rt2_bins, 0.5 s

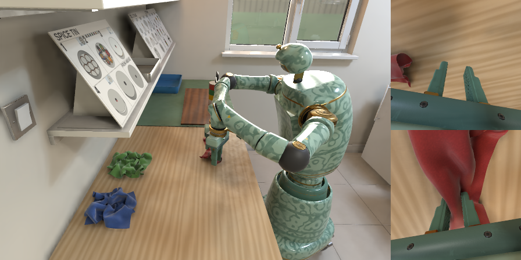R 518 55 15, 0 0 -100, 100 1 0, 20. L 532 297 108, 0 0 -100, 50 87 0, 29. Base. Camera 615 1111 676, 0 -88 -47, -100 -1 2

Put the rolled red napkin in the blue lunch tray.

0 128 128 128 128 129 128 218 128 128 128 128 128 128 188 128 128 128
